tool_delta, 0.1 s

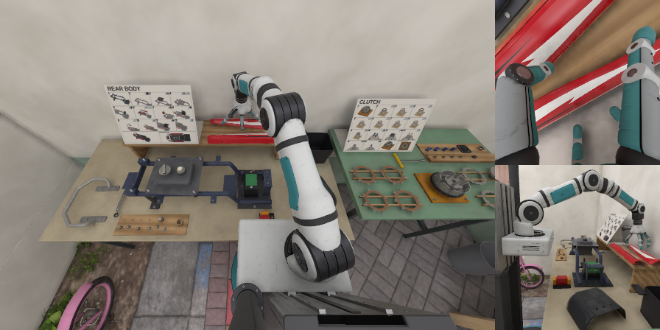R -29 665 749, 0 99 15, -1 -15 99, 120, tips 0 -68 146, 109 -35 133, 40 55 146, -40 55 147, -113 -36 129. Base. Head 0 57. Camera 906, 0 84 54, 100 0 0

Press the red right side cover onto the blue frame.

R501501502500500500500t500500500i504499496m500500500r500500500l500500500 B500500500
